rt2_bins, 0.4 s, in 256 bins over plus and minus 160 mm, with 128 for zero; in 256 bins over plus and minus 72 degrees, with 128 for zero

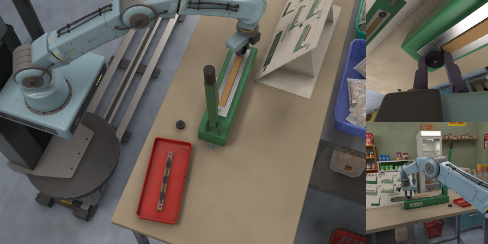R 665 319 88, 0 0 -100, -44 -90 0, 26. Base. Camera 823 -599 1329, -18 42 -89, 94 34 -3

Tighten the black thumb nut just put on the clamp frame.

0 133 122 128 128 128 44 182 128 128 128
